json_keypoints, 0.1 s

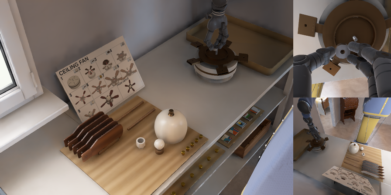R 794 -653 999, -1 -1 -100, -23 -97 1, 25, tips 0 -25 176, 15 22 178, -15 22 178. Base. Camera -21 677 1996, 53 -53 -66, -72 -69 -3
{"arm": {"points": [794.9, -652.2, 1118.5, 798.8, -631.8, 998.3, 788.8, -675.2, 998.8], "thumb": [0.0, -25.2, 176.5], "index": [15.2, 21.9, 177.9], "middle": [-15.2, 22.0, 178.1]}, "base": [0.0, 0.0, 0.000]}

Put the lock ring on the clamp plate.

{"arm": {"points": [802.9, -684.9, 1105.6, 804.9, -672.0, 985.4, 799.7, -701.7, 985.9], "thumb": [0.0, -20.2, 175.0], "index": [15.2, 18.1, 176.7], "middle": [-15.2, 18.1, 177.1]}}
